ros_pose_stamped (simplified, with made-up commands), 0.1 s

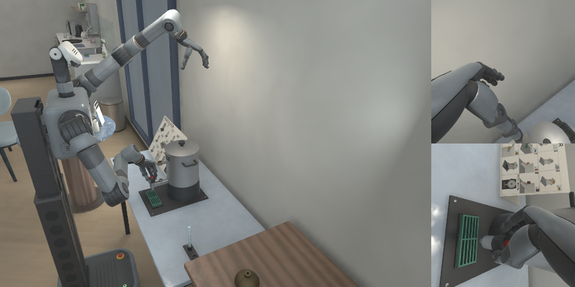R 381 17 157, 24 -38 -89, 58 79 -18, 30, tips 17 23 124, 26 71 125, 6 69 125, -13 40 59. L 631 -23 780, 0 0 -100, -100 0 0, 96, tips 17 13 122, 29 -106 123, 6 -107 125, -18 -107 121. Base. Camera 173 -1391 1115, 34 82 -46, 93 -38 2
right_pose: {position: {x: 0.3807, y: 0.0166, z: 0.1573}, orientation: {x: 0.284, y: 0.930, z: -0.152, w: 0.175}}
right_gripper: {position: 0.0301}
right_thumb: {thumb_x: 0.0174, thumb_y: 0.0233, thumb_z: 0.1238}
right_index: {index_x: 0.0257, index_y: 0.0707, index_z: 0.1251}
right_middle: {middle_x: 0.0056, middle_y: 0.0690, middle_z: 0.1249}
right_ring: {ring_x: -0.0133, ring_y: 0.0403, ring_z: 0.0586}
left_pose: {position: {x: 0.6308, y: -0.0229, z: 0.7799}, orientation: {x: 0.707, y: -0.707, z: 0.001, w: 0.000}}
left_gripper: {position: 0.0960}
left_thumb: {thumb_x: 0.0168, thumb_y: 0.0127, thumb_z: 0.1219}
left_index: {index_x: 0.0291, index_y: -0.1060, index_z: 0.1235}
left_middle: {middle_x: 0.0056, middle_y: -0.1069, middle_z: 0.1246}
left_ring: {ring_x: -0.0180, ring_y: -0.1070, ring_z: 0.1210}
base: {forward: 0.0000, left: 0.0000, turn_left: 0.000}

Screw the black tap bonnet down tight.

right_pose: {position: {x: 0.3803, y: 0.0160, z: 0.1572}, orientation: {x: 0.202, y: 0.952, z: -0.136, w: 0.188}}
right_gripper: {position: 0.0330}
right_thumb: {thumb_x: 0.0172, thumb_y: 0.0232, thumb_z: 0.1236}
right_index: {index_x: 0.0256, index_y: 0.0723, index_z: 0.1248}
right_middle: {middle_x: 0.0056, middle_y: 0.0720, middle_z: 0.1249}
right_ring: {ring_x: -0.0134, ring_y: 0.0402, ring_z: 0.0590}
left_pose: {position: {x: 0.6318, y: -0.0241, z: 0.7794}, orientation: {x: 0.707, y: -0.707, z: 0.000, w: 0.000}}
base: {forward: 0.0002, left: 0.0000, turn_left: 0.000}
